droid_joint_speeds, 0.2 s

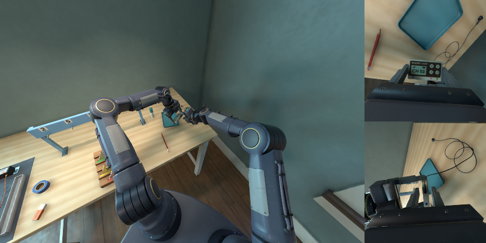R joints -32 71 5 63 43 19 -8, 578 295 138, 28 77 -57, 11 -61 -78, 31. L joints 50 49 56 78 135 -63 85, 570 334 117, 20 -29 -93, 95 -16 26, 85. Torso joints 524. Camera 45 38 717, 61 30 -73, 44 -90 0

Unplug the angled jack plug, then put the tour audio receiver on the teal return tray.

[-0.02, 0.01, -0.03, -0.03, -0.01, 0.03, 0.03, 1.00, 0.00, 0.00, 0.00, 0.00, 0.00, 0.00, 0.00, 0.32, 0.000]
